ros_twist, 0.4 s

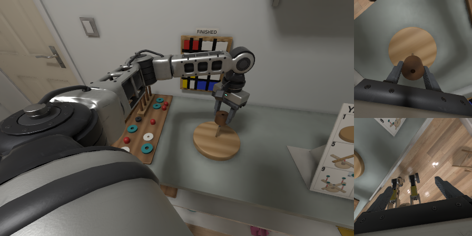R 363 -178 269, 0 0 -100, 0 -100 0, 110. L 476 231 154, 0 0 -100, 11 99 0, 51. Base. Head 49 41. Camera 95 64 475, 49 57 -66, 76 -65 0

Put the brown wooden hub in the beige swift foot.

right_twist: {linear: {x: 0.000, y: 0.000, z: 0.000}, angular: {x: 0.00, y: 0.00, z: 0.00}}
right_gripper: {position: 0.110}
left_twist: {linear: {x: 0.000, y: -0.004, z: -0.039}, angular: {x: 0.00, y: 0.00, z: 0.00}}
left_gripper: {position: 0.041}
cmd_vel: {linear: {x: 0.000, y: 0.000}, angular: {z: 0.000}}
head: {pan: 0.00, tilt: 0.00}
